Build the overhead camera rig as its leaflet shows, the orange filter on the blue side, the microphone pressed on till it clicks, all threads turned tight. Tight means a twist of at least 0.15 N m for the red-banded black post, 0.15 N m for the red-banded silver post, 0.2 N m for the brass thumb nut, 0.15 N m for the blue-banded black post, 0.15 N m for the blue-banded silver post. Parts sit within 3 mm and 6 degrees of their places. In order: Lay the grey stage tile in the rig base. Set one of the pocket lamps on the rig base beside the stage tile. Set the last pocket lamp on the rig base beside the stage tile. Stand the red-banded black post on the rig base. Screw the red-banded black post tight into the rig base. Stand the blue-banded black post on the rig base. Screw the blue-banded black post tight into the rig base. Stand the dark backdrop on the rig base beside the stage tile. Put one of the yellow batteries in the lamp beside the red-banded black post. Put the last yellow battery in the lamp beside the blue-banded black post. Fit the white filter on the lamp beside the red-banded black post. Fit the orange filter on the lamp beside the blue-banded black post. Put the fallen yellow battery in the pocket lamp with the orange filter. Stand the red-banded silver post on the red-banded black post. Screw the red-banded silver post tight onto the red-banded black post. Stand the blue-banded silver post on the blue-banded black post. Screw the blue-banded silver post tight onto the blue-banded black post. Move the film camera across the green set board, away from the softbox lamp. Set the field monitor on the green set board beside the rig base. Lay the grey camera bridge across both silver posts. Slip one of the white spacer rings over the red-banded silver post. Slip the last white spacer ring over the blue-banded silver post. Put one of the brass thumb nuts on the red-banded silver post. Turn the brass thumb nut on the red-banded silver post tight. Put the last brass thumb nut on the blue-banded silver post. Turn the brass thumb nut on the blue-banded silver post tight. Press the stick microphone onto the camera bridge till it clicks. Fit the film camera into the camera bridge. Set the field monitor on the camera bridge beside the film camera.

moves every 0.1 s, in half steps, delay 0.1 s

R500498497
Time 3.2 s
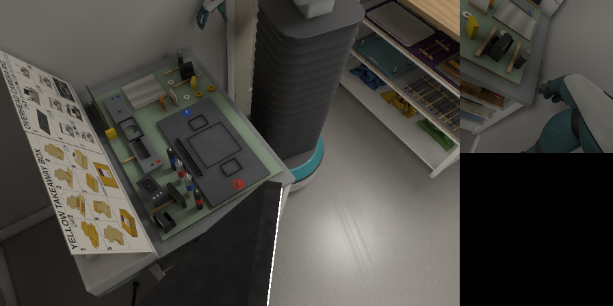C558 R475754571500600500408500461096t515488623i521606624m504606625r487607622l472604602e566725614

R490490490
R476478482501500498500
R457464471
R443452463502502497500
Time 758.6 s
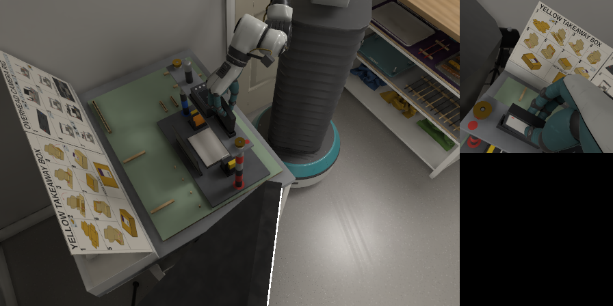C558 R491698403509598483418498443010t514533625i523559625m504557625r490543556l478542551e534699485

R499494502499498492500
R497492500500498490500
R497494500500498490500
R496494502500496490500
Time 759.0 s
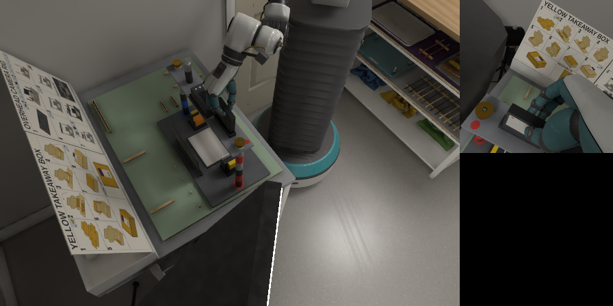C558 R491698403515597483419503442010t514533625i523559625m504557625r490543556l478542551e531698484

R496496502500496493500
R497494500500498493500
Rt499528488i499488495
hold
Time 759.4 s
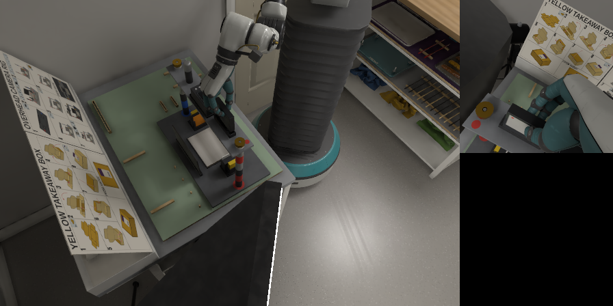C558 R490698403521596484420508441010t514533625i523559625m504557625r490543556l478542551e527697484

hold
R506494502499500504500
R508494503498500509500
R512494504499500514500
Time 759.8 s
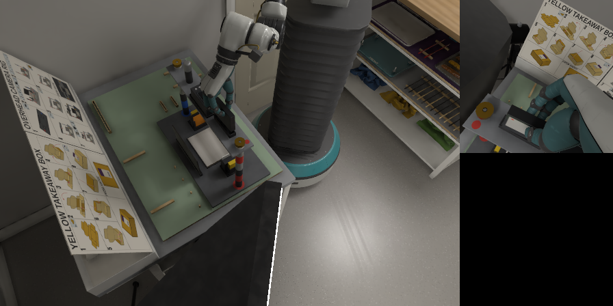C558 R490697403520597483420506441010t513532625i523558624m504557625r490543556l478542551e527696484

R513494502500500517500
R515494504500500517500
R514494505498500516500
R512494504498500513500
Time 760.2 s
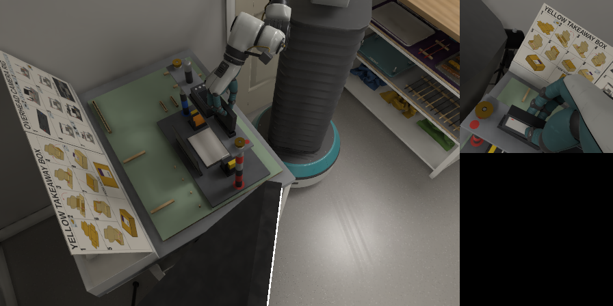C558 R492697403509598483420497441010t513532625i523558624m504557625r490543556l478542551e532698484

R508498503498500509500
R504502501
R502504501
R503502502t501529488i498490496
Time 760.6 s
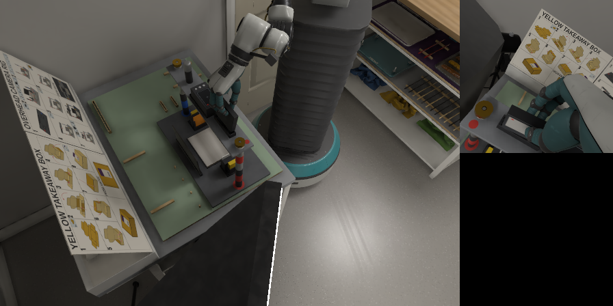C558 R492698403504598482420493441010t513532625i523558624m504557625r490543556l478542551e535700485

R506500505
R506498502502500497500
R501500498505500494500
R495498496507500490500
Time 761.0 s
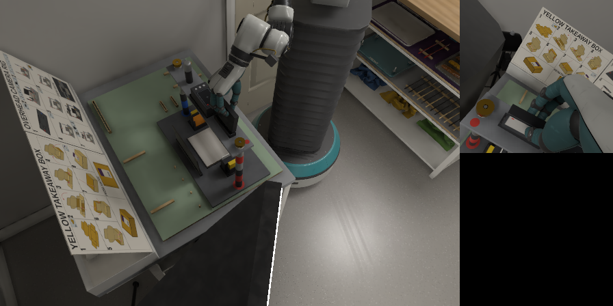C558 R493698404506598483420494440010t513533625i523558624m504557625r490543556l478542551e535701485

R494500495510500487500
R492500494510500487500
R492500494508502489500
R498500496506502492500
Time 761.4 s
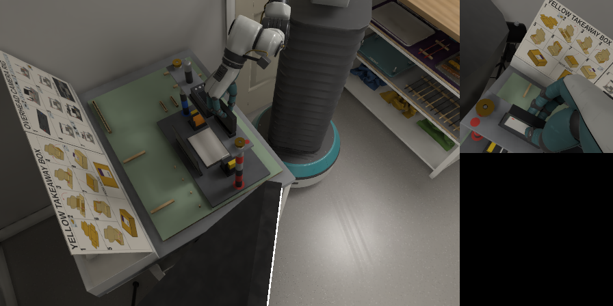C558 R491699402514598489420504441010t513533625i522558624m504557625r490543556l478542551e531696483

R502500497504500495500
R504500498498500496500
R503498502499500502500
R503500502
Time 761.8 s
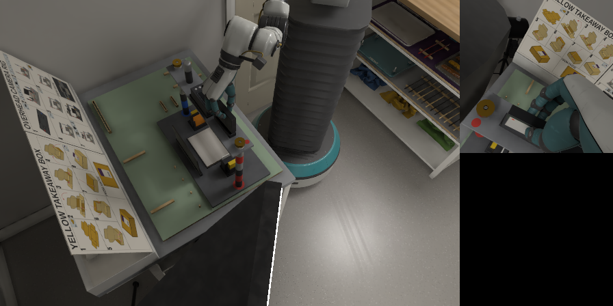C558 R491699402518598490419508441010t513532625i522558624m504557625r490543556l478542551e529693482

hold
R503498500500500500500t503529488m501483490
hold
Rm499485491
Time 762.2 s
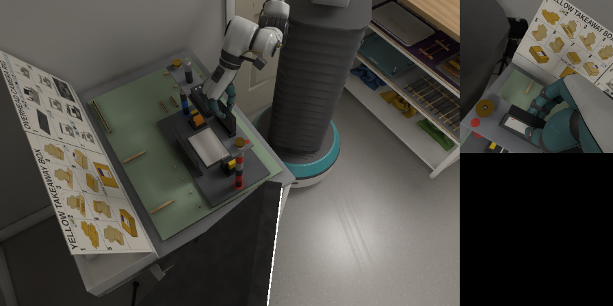C558 R491699402517598490419508441010t514532625i523558624m508557625r490543556l478542551e530694482

R504502501498500499500m496488494
R504504501495502496500m497486493
R502506501494502495500i499491497m499484491
R502508501494502495500
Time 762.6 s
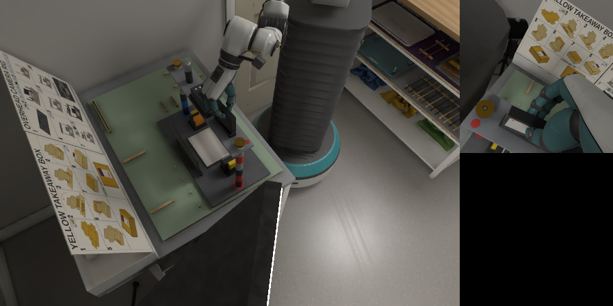C558 R490699402518598488419508442010t512533625i522557624m506558625r490543556l478542551e529694483

R502510501495502494500
R502512504495504494500t505529489m502482490
R503496500502500501500
hold
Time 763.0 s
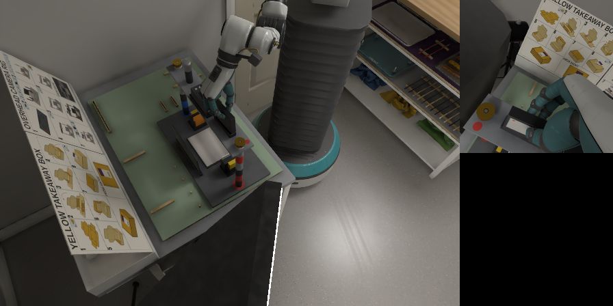C558 R490699402522596483418508443010t512533625i523558624m503558624r490543556l478542551e528696484

hold
hold
hold
hold
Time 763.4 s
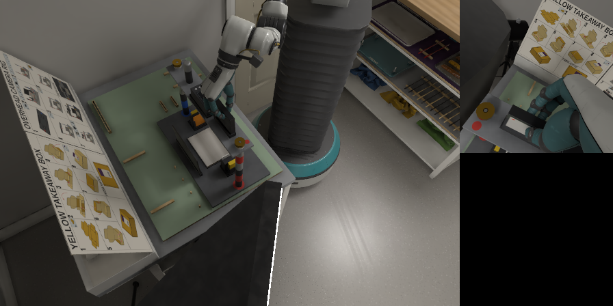C558 R490699402520597486419508442010t512532625i523558625m503557624r490543556l478542551e528695483

hold
R503494502
R503492502t505530488i498489496
R503488502
hold
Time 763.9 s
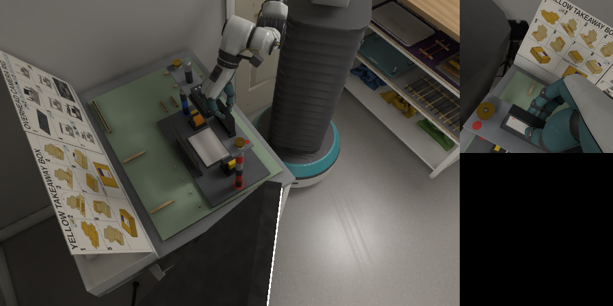C558 R490699402520597486419509442010t513532625i522558625m503557624r490543556l478542551e528695483

R503490502
Rm502485492
hold
Rm499486493
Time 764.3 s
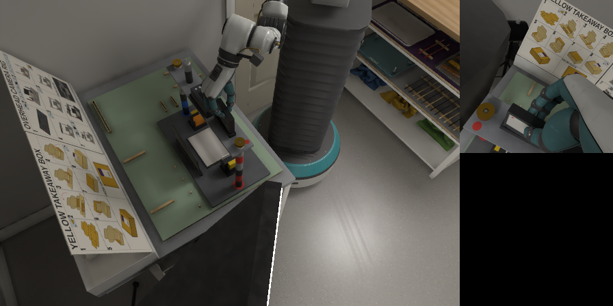C558 R490698402520597486419508442010t515532625i522558625m508557624r490543556l478542551e528695483

Ri499490496m496489494
Rm497487493
Rm499485492
hold
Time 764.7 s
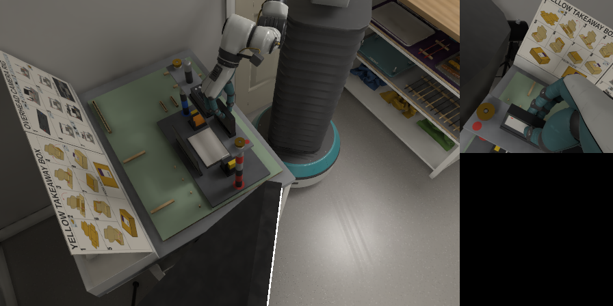C558 R490698402520597486419508442010t515533625i523558625m507558625r490543556l478542551e528695483

hold
R502494504502500501500m501484491
R501492506504502501500
Rt502530488m498485492
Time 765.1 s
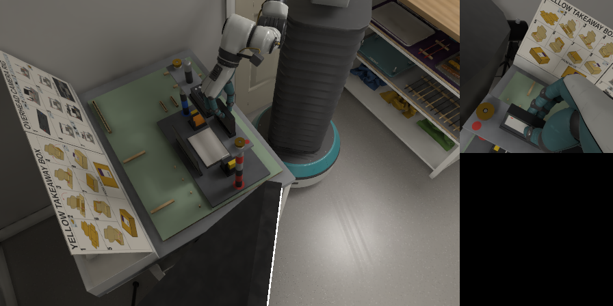C558 R490698402520597486419508442010t516532625i523558625m510557624r490543556l478542551e528695483

Rm495488494
Rm497487493
R503494502m500484492
hold
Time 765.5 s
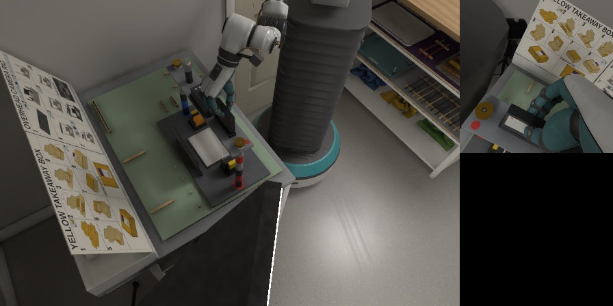C558 R490698402520597487418509443010t515533625i523558625m508558625r490543556l478542551e528694483

R503494502500500503500m497485493
R508496503501502508500
R510494503501502516500
R515494504500502517500
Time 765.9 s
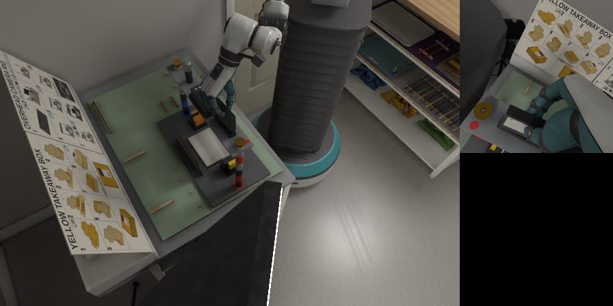C558 R490697403516598488418507444010t515533625i523558625m510558625r490543556l478542551e529694482

R512492504500502517500t504530488m496485492
R512494504502502517500
R510496503502502517500
R510498503502502511500
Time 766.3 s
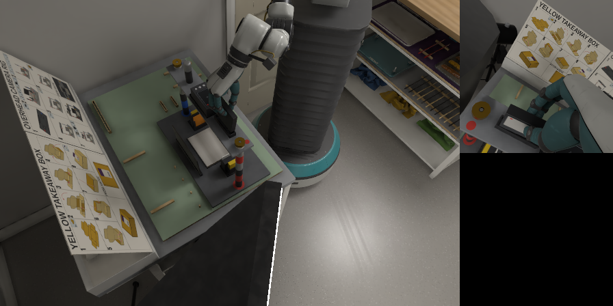C558 R492697403504599489417497445010t515533625i523558625m509558625r490543556l478542551e534696482

R508500503500502507500
R505500504
R503502502i498490496m496484491
R505502504
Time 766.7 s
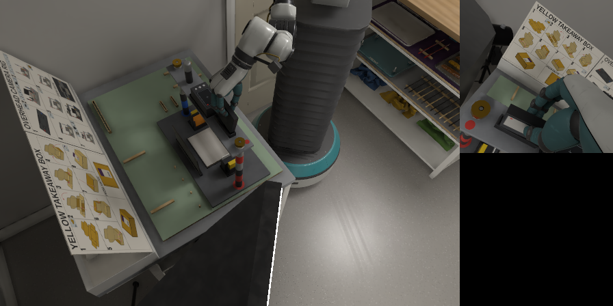C558 R492698403500599489416493446010t515533625i523558625m509558625r490543556l478542551e537697483

R505502504501500498500
R503500500504500495500
R498498496507500490500
R495500494508500486500
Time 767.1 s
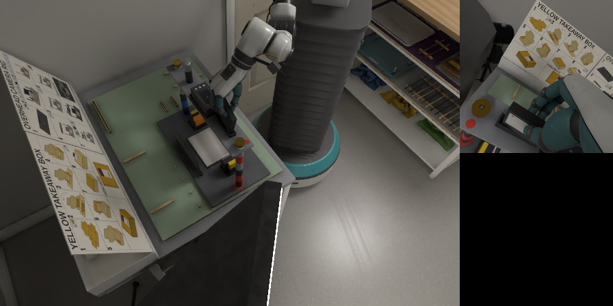C558 R492698403502599490416496446010t516533625i522559625m505557624r490543556l478542551e537697483

R492502494508500486500
R494502495510500487500
R496502495507500490500
R503496502499500502500
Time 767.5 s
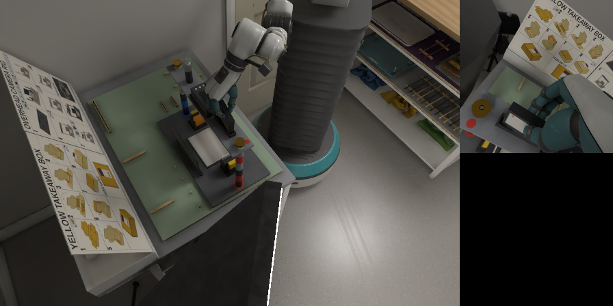C558 R491699402511599496416507446010t516533625i522559625m505557624r490543556l478542551e533691481

Rt502529488
R508496506496500505500
hold
hold
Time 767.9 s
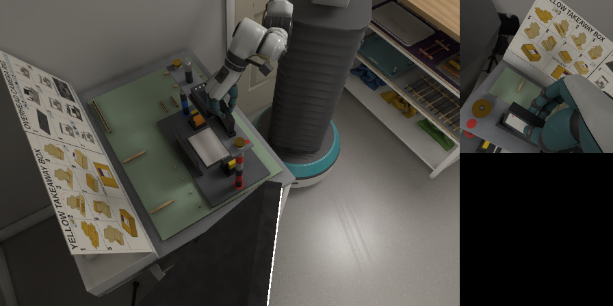C558 R491698402509599494416505446010t516533625i522559625m505557624r490543556l478542551e533692481

hold
hold
R503492502
R503490502
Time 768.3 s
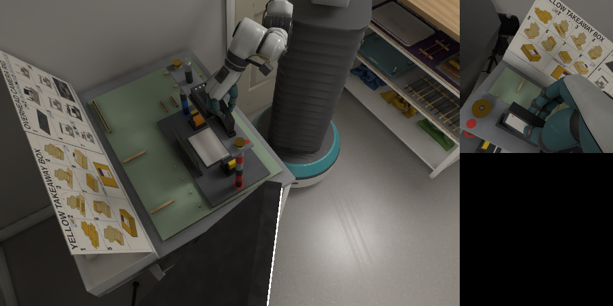C558 R491698402509599494416505446010t516533625i522559625m505557624r490543556l478542551e533692481

Rt501529488
hold
hold
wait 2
R502494501500498497500
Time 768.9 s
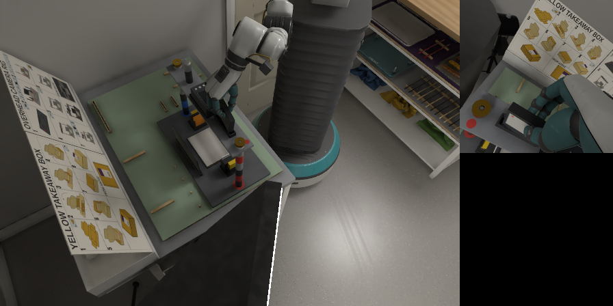C558 R491698402509599494416505446010t515533625i522559625m505557624r490543556l478542551e533692481

R499494502499496494500
R498492503498496493500t500529488
R498494503496496492500
R499494504496496492500
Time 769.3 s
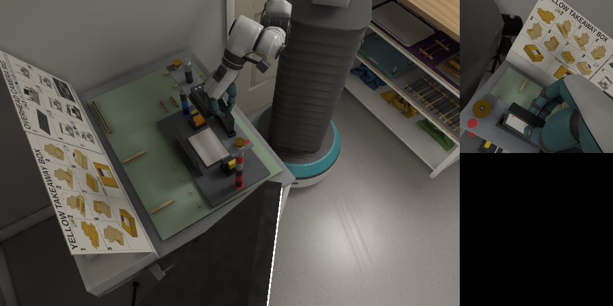C558 R491697402513599493418507444010t515533625i522559625m505558624r490543556l478542551e531691481

R499496504496496492500
R499494504498496493500
R499494504498496493500
R500494503
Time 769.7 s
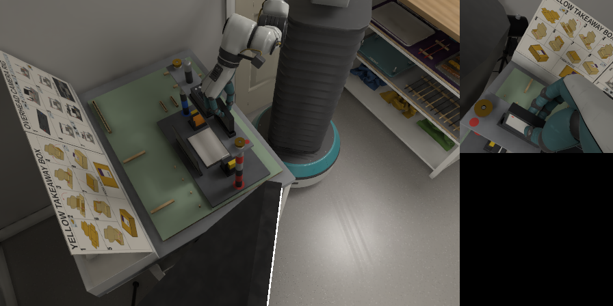C558 R490697403519598492420510441010t515533625i522559625m505558624r490543556l478542551e529692482

hold
hold
R506496502498500503500
R509496504496498509500
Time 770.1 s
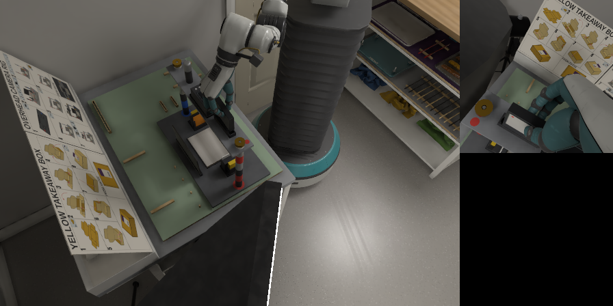C558 R490697403520598491420511441010t515533625i522559625m504558624r490543556l478542551e528692482

R512496504495498514500
R514494505495498516500
R514494505495498516500t499529488
R514494505495498514500
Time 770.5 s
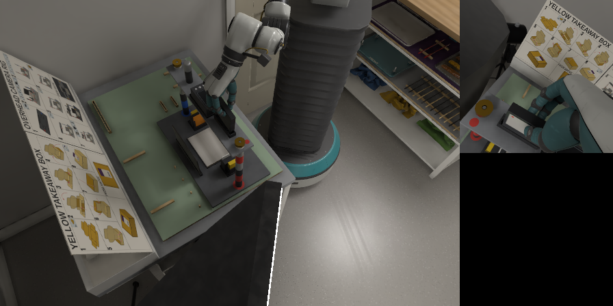C558 R491697403511599488421502439010t515533625i522559625m504558624r490543556l478542551e531695483

R512496504496498512500
R508498503497498508500
R505504504
R503502502
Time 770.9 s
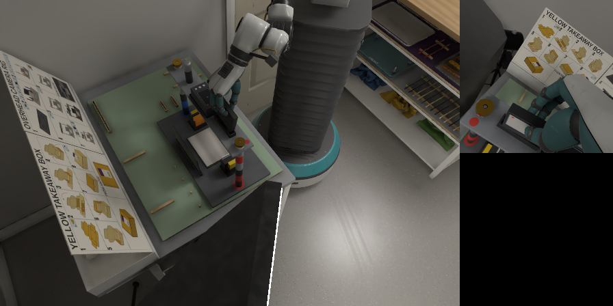C558 R492697403504599486422495438010t514533625i522559625m504558624r490543556l478542551e535698484

R503502502
R506500502
R504500501502500497500
R501500498506500492500
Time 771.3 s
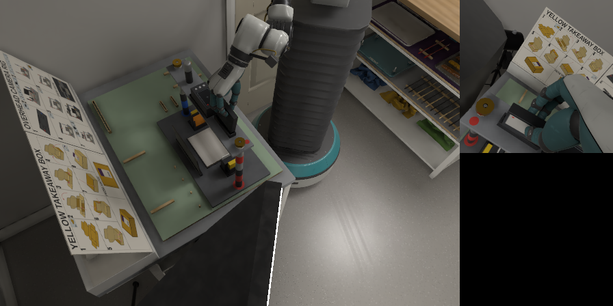C558 R493698403505599485422495438010t514533625i522559625m504558624r490543556l478542551e535699485

R494500495508500489500
R492500494510500487500
R491500496510502487500
R495500496507502488500
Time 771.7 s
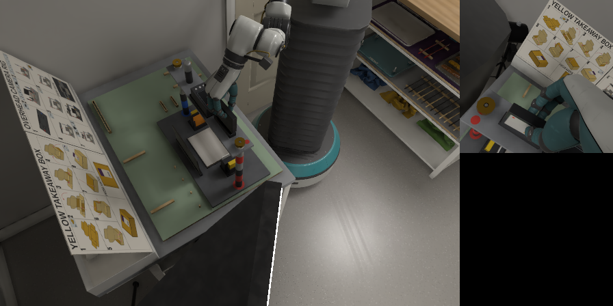C558 R491699402513599491421504438010t513533625i522559625m504558625r490543556l478542551e532695483

R500500497504500491500
R502500497
R504502498498500499500
R504496501500500500500
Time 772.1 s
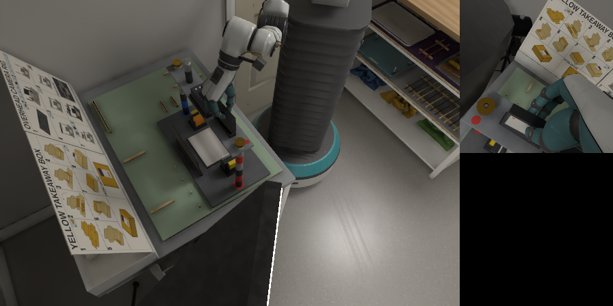C558 R491699402518598493422510439010t513533625i522559625m504558625r490543556l478542551e529692481

R503496502
hold
hold
Rt503529488m501483491
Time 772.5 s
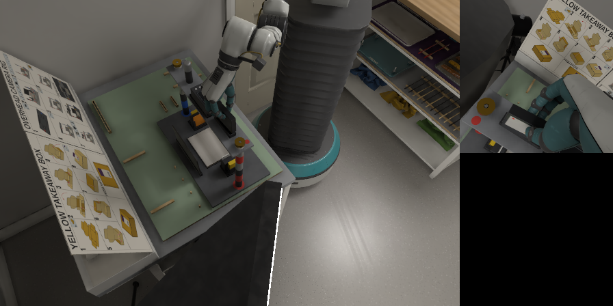C558 R491699402518598494422511439010t512533625i522559625m504558625r490543556l478542551e529692481

hold
Rm498484492
R504498501i499491497m495486493
R504498501m497484492
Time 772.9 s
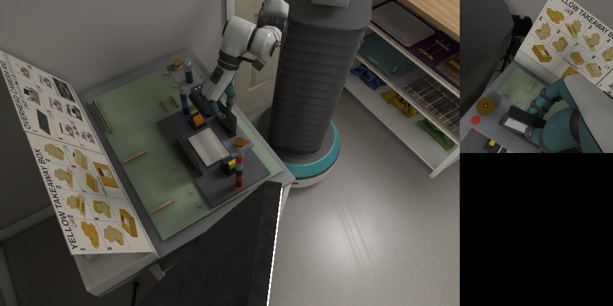C558 R491699402518598494422510439010t513533625i522558625m506558625r490543556l478542551e529692481

hold
hold
hold
R503496502
R504496501t504529488
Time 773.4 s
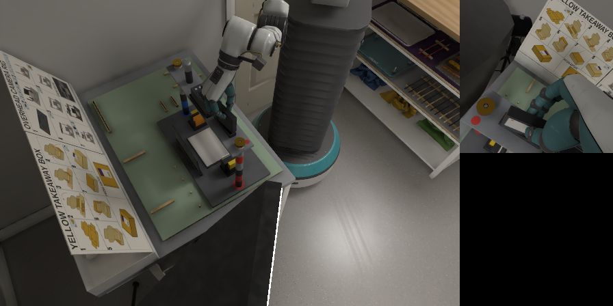C558 R490699402518598493422510439010t513533625i523558625m508558625r490543556l478542551e529692481

hold
R504498501
R503500502
hold
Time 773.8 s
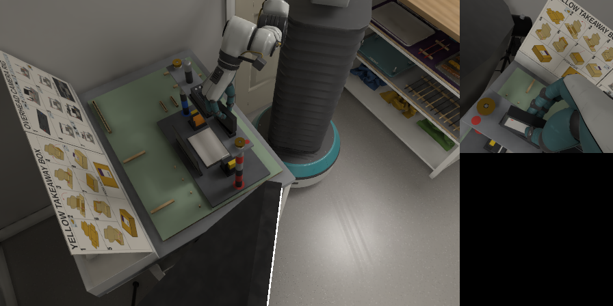C558 R491699402518598494422510439010t513533625i523558625m508558625r490543556l478542551e529692481

Rt505529488
R506496499
hold
R503498500
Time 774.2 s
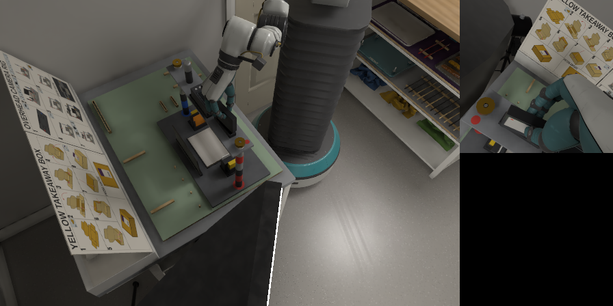C558 R491699402518598494422510439010t514533625i523558625m508558625r490543556l478542551e529692481

hold
hold
R503498502
R503496500t505530488m497483491
R503494500
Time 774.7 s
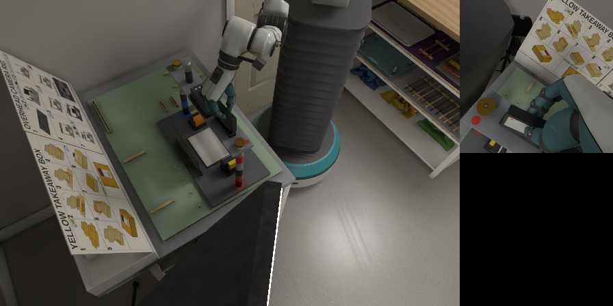C558 R491699402518598494422510439010t514533625i523558625m508558625r490543556l478542551e529692481

hold
R502498501
hold
R502500504
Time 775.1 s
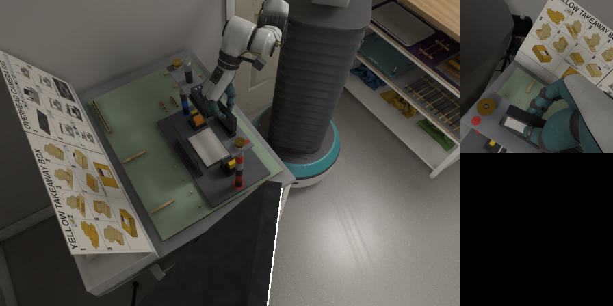C558 R490698402518598494422511439010t515533625i523558625m510558624r490543556l478542551e529691481

R503500502
R502496501
Rt505530488i499492497m495482491
R503496502
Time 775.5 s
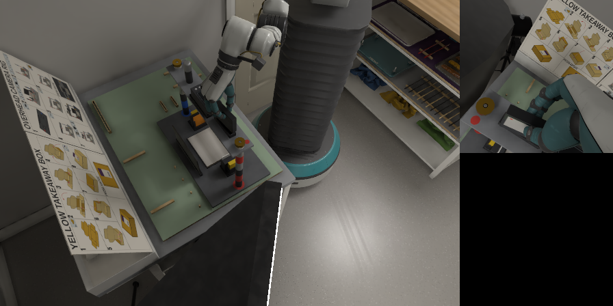C558 R490699402518598494422511439010t515533625i523558625m510558624r490543556l478542551e529692481

R503498502
hold
R503500502
hold
